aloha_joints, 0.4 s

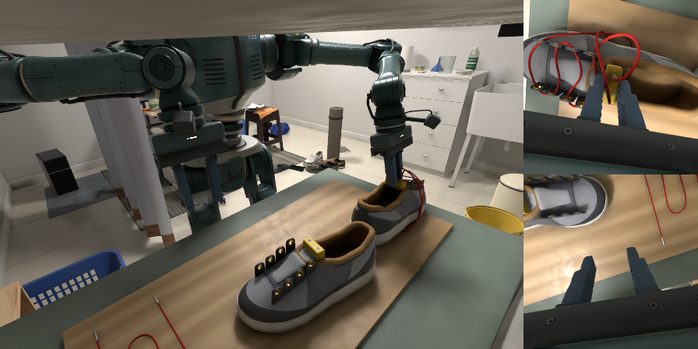R joints 89 60 -88 117 -100 84 -122, 446 -243 214, 21 2 -98, -1 -100 -2, 40. L joints 82 48 -96 102 -111 74 -114, 505 222 128, 24 3 -97, 13 -99 0, 18. Torso joints 491. Base. Camera 832 -354 447, -77 46 -45, 53 85 -6
[1.436, 0.838, -1.670, 1.788, -1.933, 1.291, -1.991, 0.16, 1.546, 1.045, -1.535, 2.042, -1.740, 1.463, -2.127, 0.36, 0.491, 0.000, 0.000, 0.000]

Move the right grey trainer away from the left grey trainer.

[1.421, 0.834, -1.676, 1.779, -1.946, 1.275, -1.990, 0.27, 1.546, 1.045, -1.535, 2.042, -1.741, 1.463, -2.127, 0.36, 0.491, 0.000, 0.000, 0.000]
